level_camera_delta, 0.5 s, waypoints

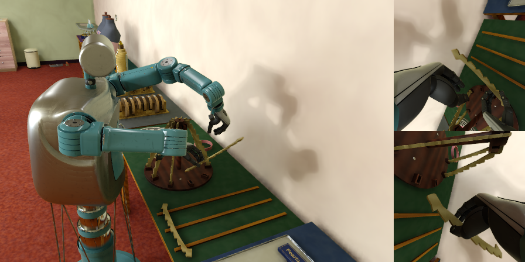R 40 734 1174, 69 68 -24, 33 0 94, 19, tips 14 29 124, 21 63 125, 4 64 125. L 95 566 1168, -40 86 31, -89 -29 -35, 17, tips 15 -31 124, 21 -63 126, 4 -63 126. Base. Camera 950, 2 44 90, 100 -4 0

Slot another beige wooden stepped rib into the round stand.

R520463528484479483485t502516496i499491497m500494497 L526491502498543511500t500500500i500500500m500500500 B500500500
